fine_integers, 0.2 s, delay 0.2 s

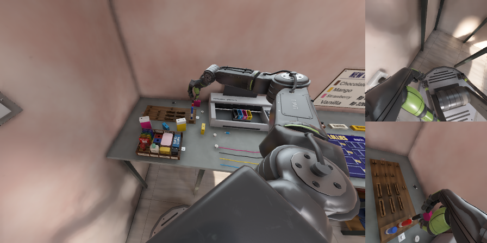R 580 -444 953, 0 0 -100, 100 0 0, 21, tips 15 29 124, 24 65 125, 7 65 125, -10 41 66, -21 39 60. L 109 186 631, -40 -54 -74, -85 -8 52, 96, tips 15 12 123, 21 -106 124, 4 -106 125, -13 -107 122, -28 -104 102. Base. Head -33 48. Camera 87 -44 1422, 57 -36 -74, -54 -84 0
58047,-44422,95341,22171,22246,31,2060,1472,2913,12391,2361,6454,12491,653,6491,12510,-968,4052,6607,-2133,3866,5990,10923,18637,63145,18931,-14791,237,9600,1503,1198,12309,2111,-10566,12424,401,-10620,12530,-1256,-10690,12154,-2816,-10437,10222,0,0,0,-5715,8336

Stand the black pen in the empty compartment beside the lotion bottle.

58056,-44358,92524,22178,22238,42,1206,1472,3313,12391,2361,6154,12491,653,5885,12516,-970,4057,6608,-2112,3862,5997,10934,18630,63149,18929,-14787,240,9600,1501,1195,12310,2112,-10563,12425,401,-10616,12531,-1257,-10692,12153,-2816,-10435,10223,1,5,1,-5712,8336
